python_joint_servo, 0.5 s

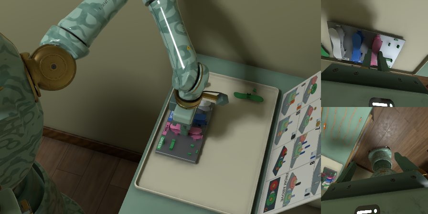R joints 137 9 -95 88 -94 112 -138, 449 17 277, 0 0 -100, 0 -100 0, 110. L joints 60 124 -74 127 116 -70 67, 251 525 46, -1 -1 -100, 68 -73 -1, 17. Torso joints 215. Base. Camera 881 111 1096, -54 29 -79, 48 88 0
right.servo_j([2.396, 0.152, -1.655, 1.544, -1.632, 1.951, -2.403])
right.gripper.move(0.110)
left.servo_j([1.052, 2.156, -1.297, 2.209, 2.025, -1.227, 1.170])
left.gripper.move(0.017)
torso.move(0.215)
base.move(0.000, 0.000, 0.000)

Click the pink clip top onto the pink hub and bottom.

left.servo_j([1.050, 2.152, -1.301, 2.210, 2.017, -1.221, 1.173])
left.gripper.move(0.032)
